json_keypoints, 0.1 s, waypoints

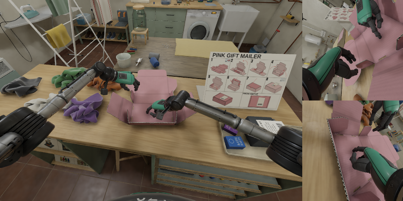R 483 -36 12, -4 -2 -100, 70 71 -4, 0, tips 32 78 95, 29 113 120, 5 40 64, -10 38 59, -22 37 54. L 632 111 87, 36 -10 -93, -10 98 -14, 26, tips 15 -26 125, 24 -67 126, 6 -67 126, -10 -40 66, -21 -39 60. Base. Head 0 46. Camera 89 -1 572, 68 0 -73, 0 -100 0
{"right": {"points": [487.6, -33.4, 131.5, 476.1, -43.3, 12.0, 490.1, -29.1, 11.2], "thumb": [32.5, 77.9, 94.7], "index": [29.4, 113.5, 119.9], "middle": [5.4, 40.3, 63.8], "ring": [-10.1, 37.8, 58.5], "little": [-22.0, 37.4, 54.3]}, "left": {"points": [588.5, 122.8, 198.2, 629.4, 133.6, 83.6, 633.9, 88.2, 90.2], "thumb": [14.9, -26.0, 124.8], "index": [23.7, -67.1, 125.6], "middle": [6.0, -67.1, 125.5], "ring": [-9.7, -40.0, 65.7], "little": [-20.8, -39.1, 59.6]}, "base": [0.0, 0.0, 0.000], "head": [0.001, 0.798]}

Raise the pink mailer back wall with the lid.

{"right": {"points": [490.7, -29.4, 118.7, 474.6, -45.1, 0.4, 488.7, -31.0, -1.7], "thumb": [32.4, 79.1, 95.2], "index": [28.4, 107.5, 121.9], "middle": [5.3, 40.2, 64.7], "ring": [-10.3, 37.2, 59.4], "little": [-21.5, 37.6, 54.5]}, "left": {"points": [583.9, 123.4, 173.2, 624.5, 134.1, 58.4, 629.0, 88.6, 65.1], "thumb": [15.0, -26.0, 124.8], "index": [23.7, -67.3, 125.6], "middle": [6.0, -67.3, 125.6], "ring": [-9.8, -40.1, 66.4], "little": [-20.5, -39.1, 59.8]}, "base": [0.2, -0.1, 0.000], "head": [0.003, 0.797]}
